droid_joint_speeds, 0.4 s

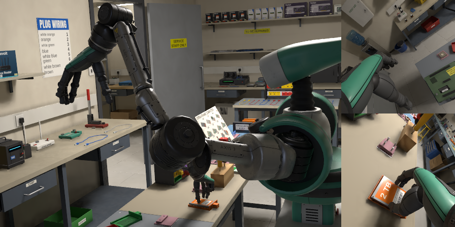R joints 63 51 -89 61 49 -80 121, 493 -507 38, 1 -1 -100, -14 -99 1, 48, tips 15 16 124, 23 78 125, 6 79 125, -10 40 66, -22 39 59. L joints 105 48 -45 78 69 -113 19, 482 331 624, 0 0 -100, -100 1 0, 96, tips 15 12 123, 21 -106 124, 4 -106 125, -13 -107 122, -28 -104 102. Torso joints 406. Base. Camera -119 1210 763, 39 -90 -18, -92 -39 -6

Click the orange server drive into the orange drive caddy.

[-0.02, -0.03, 0.00, -0.05, 0.00, 0.03, 0.00, 0.61, -0.001, 0.011, -0.001, 0.001, -0.004, 0.000, 0.000, -0.007, 0.000, 0.000, 0.000, -0.001, 0.002, 0.001, 0.000, 0.00, 0.00, 0.00, 0.00, 0.00, 0.00, 0.00, 0.00, 0.000, 0.000, 0.000, 0.000, 0.000, 0.000, 0.000, 0.000, 0.000, 0.000, 0.000, 0.000, 0.000, 0.000, 0.000, 0.000, 0.000, 0.000, 0.000]
